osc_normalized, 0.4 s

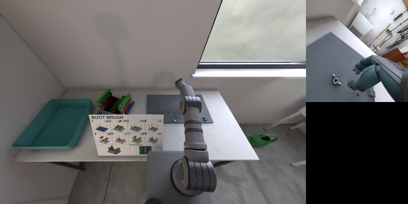R 587 -149 72, 0 0 -100, -29 -96 0, 27, tips 13 19 104, 20 59 105, 5 59 105. Base. Head 0 50. Camera 17 158 748, 64 0 -77, 0 -100 0

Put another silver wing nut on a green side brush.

[0.101, 0.061, -0.088, 0.001, 0.002, 0.141, 0.33, 0.000, 0.000, 0.000, 0.000, 0.000, 0.000, 0.000, 0.000, 0.000, 0.000, 0.000, 0.000, 0.000, 0.000]
